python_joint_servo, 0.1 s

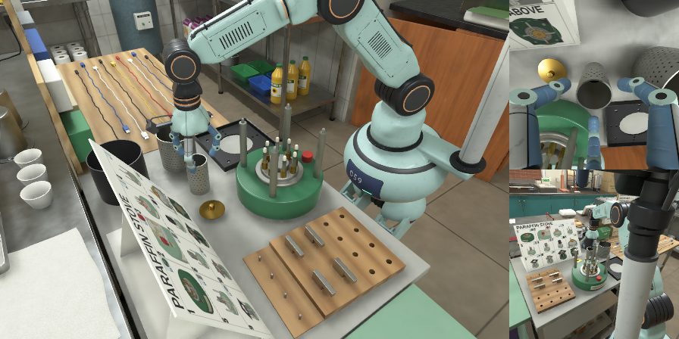R joints 17 31 74 3 66 107, 543 -160 111, 0 0 -100, -58 -82 0, 73, tips 0 -44 146, 39 22 146, -39 22 146. Torso joints 216. Base. Camera 789 478 627, -43 -64 -64, -83 56 0
arm.servo_j([0.289, 0.533, 1.293, 0.059, 1.149, 1.875])
arm.gripper.move(0.073)
arm.move_thumb(0.000, -0.044, 0.146)
arm.move_index(0.039, 0.022, 0.146)
arm.move_middle(-0.039, 0.022, 0.146)
torso.move(0.216)
base.move(0.000, 0.000, 0.000)

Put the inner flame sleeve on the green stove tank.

arm.servo_j([0.288, 0.547, 1.312, 0.060, 1.116, 1.874])
arm.gripper.move(0.071)
arm.move_thumb(0.000, -0.042, 0.146)
arm.move_index(0.037, 0.021, 0.146)
arm.move_middle(-0.037, 0.021, 0.146)
